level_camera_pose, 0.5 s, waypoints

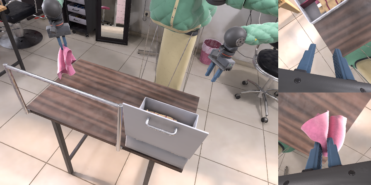R -354 627 972, 13 99 -5, -93 10 -35, 12. L 403 582 751, -18 98 -8, -41 0 91, 36. Camera 1653, 7 69 72, 100 -10 0
R411657493513599495407510465012 L601646438482598492459500591036

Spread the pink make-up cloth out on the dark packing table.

R413651489508600497418505443008 L601645438
